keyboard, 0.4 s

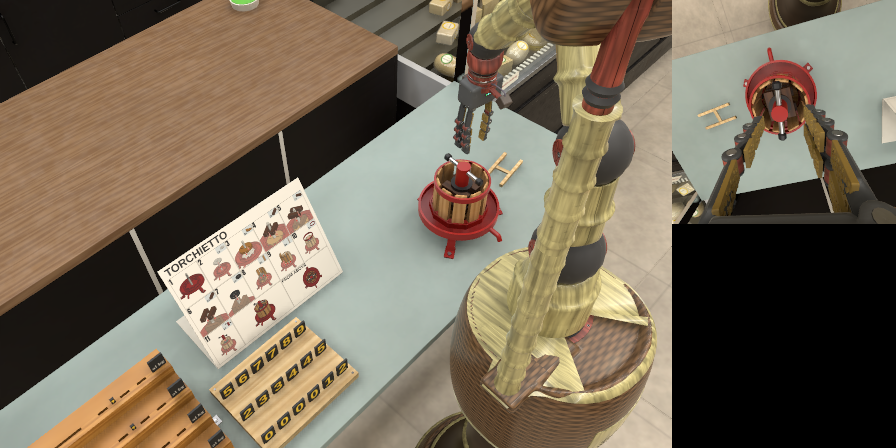R 277 1065 1163, 0 100 0, -84 0 -54, 52. Base. Camera 1415, -4 76 65, 100 5 0

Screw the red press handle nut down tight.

> d1 r1 s1
